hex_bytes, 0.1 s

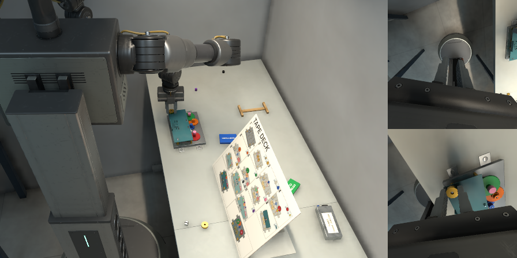R -87 1175 1252, 0 100 0, 100 0 5, 22. L -400 917 1244, 0 100 0, 95 0 -31, 19. Base. Camera 1231, 1 72 70, 100 -1 0

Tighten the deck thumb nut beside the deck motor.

80080080080080080FB28800800800800800800D4B800800800
